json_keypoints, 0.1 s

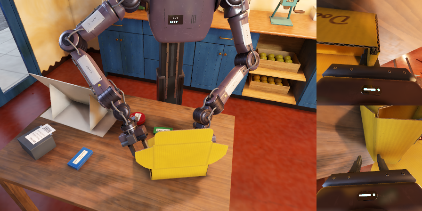R 490 -215 96, 51 34 -79, 1 91 41, 45. L 492 52 26, 47 -1 -88, 2 100 0, 9. Base. Camera 1071 -226 844, -77 10 -63, 12 99 1
{"right": {"points": [429.8, -256.6, 191.0, 490.1, -244.9, 82.9, 490.9, -185.6, 109.1]}, "left": {"points": [435.4, 53.5, 131.8, 492.6, 66.9, 26.1, 491.9, 37.6, 26.1]}, "base": [0.0, 0.0, 0.000]}

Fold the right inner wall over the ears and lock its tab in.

{"right": {"points": [430.1, -225.9, 188.0, 490.2, -212.0, 80.0, 490.7, -153.1, 107.4]}, "left": {"points": [433.4, 53.9, 120.9, 493.9, 66.7, 17.1, 493.5, 39.3, 17.1]}, "base": [-0.1, 0.0, 0.000]}
